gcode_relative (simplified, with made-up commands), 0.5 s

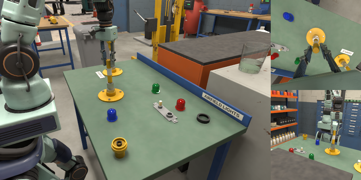R 397 237 1006, 1 1 -100, -56 83 0, 36. Base. Camera 108 -612 1335, 41 77 -49, 88 -47 0

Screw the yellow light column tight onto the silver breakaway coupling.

G91 G1 X0.0 Y0.5 Z0.0 A0.0 B0.0 C-0.3 S0.0
